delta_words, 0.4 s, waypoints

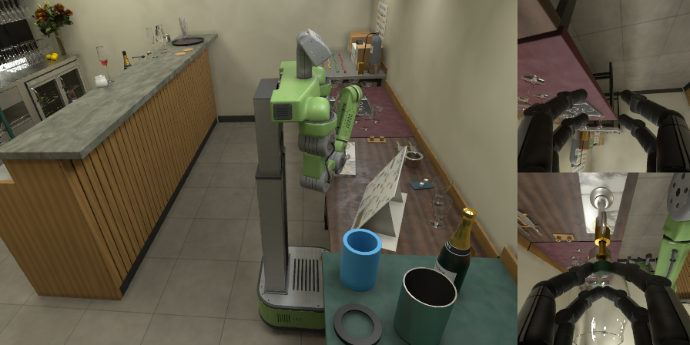R 399 696 1614, 12 67 73, -99 2 13, 18, tips 19 -18 146, 18 16 146, -18 4 146, -18 -7 146. L 281 903 2059, 25 71 66, -94 0 35, 42, tips 18 29 147, 18 -29 147, -18 -28 146, -18 28 146. Base. Camera 1022, -4 53 85, 100 7 0

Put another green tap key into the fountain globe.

R down 4 tipaway 0 close 15t500509497i500485494m500484492r500515493 L down 1 away 1 tipaway 0 close 1t500500500i500499500m500500500r500500500 B500500500
